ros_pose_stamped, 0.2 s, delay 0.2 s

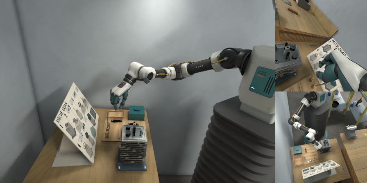R 487 -446 230, 11 3 -99, 98 16 12, 5, tips 15 32 125, 16 61 125, 6 44 74, -10 40 66, -21 39 59. Base. Camera 855 230 698, -52 -73 -43, -83 55 8
pose: {position: {x: 0.4865, y: -0.4456, z: 0.2301}, orientation: {x: 0.647, y: 0.760, z: 0.047, w: 0.034}}
gripper: {position: 0.0051}
thumb: {thumb_x: 0.0148, thumb_y: 0.0322, thumb_z: 0.1246}
index: {index_x: 0.0156, index_y: 0.0609, index_z: 0.1254}
middle: {middle_x: 0.0064, middle_y: 0.0436, middle_z: 0.0745}
ring: {ring_x: -0.0101, ring_y: 0.0404, ring_z: 0.0661}
little: {little_x: -0.0212, little_y: 0.0386, little_z: 0.0591}
base: {forward: 0.0000, left: 0.0000, turn_left: 0.000}

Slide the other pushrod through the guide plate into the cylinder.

pose: {position: {x: 0.4940, y: -0.4864, z: 0.2087}, orientation: {x: 0.754, y: 0.655, z: 0.034, w: 0.033}}
gripper: {position: 0.0078}
thumb: {thumb_x: 0.0148, thumb_y: 0.0302, thumb_z: 0.1246}
index: {index_x: 0.0147, index_y: 0.0629, index_z: 0.1254}
middle: {middle_x: 0.0063, middle_y: 0.0438, middle_z: 0.0740}
ring: {ring_x: -0.0101, ring_y: 0.0404, ring_z: 0.0663}
little: {little_x: -0.0208, little_y: 0.0388, little_z: 0.0587}
base: {forward: 0.0000, left: 0.0002, turn_left: 0.000}
